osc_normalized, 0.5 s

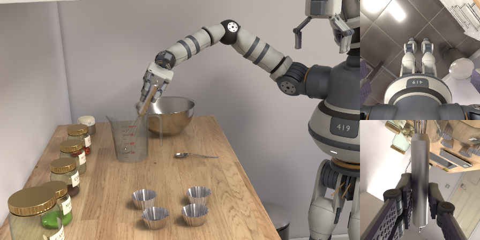R 559 -406 206, 84 48 -26, -54 70 -47, 19. L 281 -10 326, 0 0 -100, 0 -100 0, 120. Camera 1450 475 534, -72 -62 -31, -64 76 -4

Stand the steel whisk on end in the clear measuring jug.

[-0.001, 0.001, -0.004, -0.003, -0.002, 0.000, -0.06, 0.000, 0.000, 0.000, 0.000, 0.000, 0.000, -1.00]
